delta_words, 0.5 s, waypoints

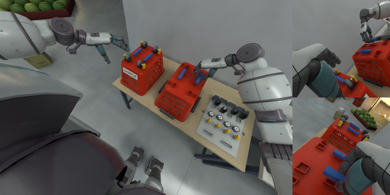R 361 511 441, -4 100 0, -81 -3 58, 14, tips 21 39 153, 29 73 154, 6 74 155. L -179 392 517, 40 91 14, -85 42 -32, 119, tips 21 14 152, 30 -130 154, 6 -130 154. Base. Camera 809, 0 87 49, 100 0 0

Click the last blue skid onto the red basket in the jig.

R down 10 tipaway 0 close 14t503531488i500478491m501488495 L right 0 tipaway 0i500500500m500500500 B500500500
